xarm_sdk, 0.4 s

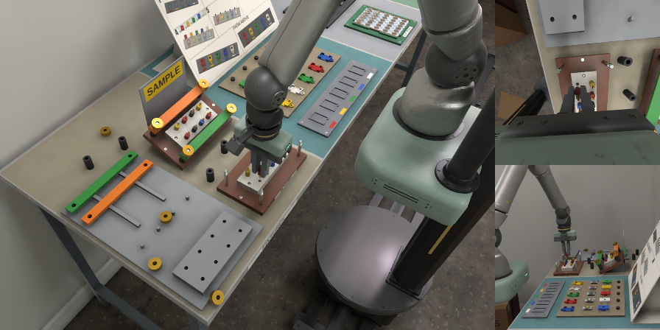R 292 350 72, 0 0 -100, 100 -1 0, 11. Base. Camera 18 841 755, 34 -54 -77, -84 -55 2
arm.set_servo_cartesian([291.6, 350.3, 71.6, 179.8, -0.1, 89.6])
arm.set_gripper_position(84)
base.move(0.0, 0.0, 0.0)

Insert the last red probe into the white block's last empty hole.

arm.set_servo_cartesian([291.3, 351.1, 64.6, 179.8, 0.0, 89.6])
arm.set_gripper_position(55)
base.move(0.0, 0.2, 0.0)
